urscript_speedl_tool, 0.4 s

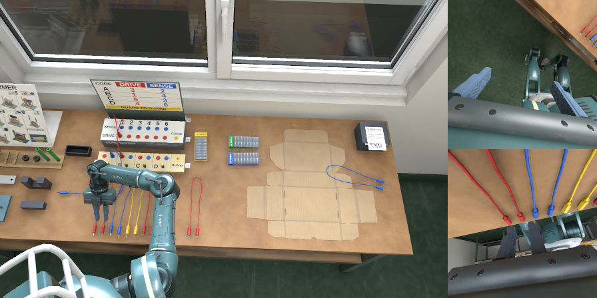R -466 1384 387, -4 74 -67, 100 1 -6, 23. L -709 1080 109, 0 100 0, 94 0 34, 110. Base. Camera 2196, 1 89 45, 100 -1 0

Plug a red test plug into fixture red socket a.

speedl(in_tool([-0.010, -0.002, 0.071, -0.04, 0.01, -0.02]), a=5) # right
rq_move(203) # right
speedl(in_tool([0.000, 0.000, 0.000, 0.00, 0.00, 0.00]), a=5) # left
rq_move(0) # left
set_base([0.000, 0.000, 0.000])
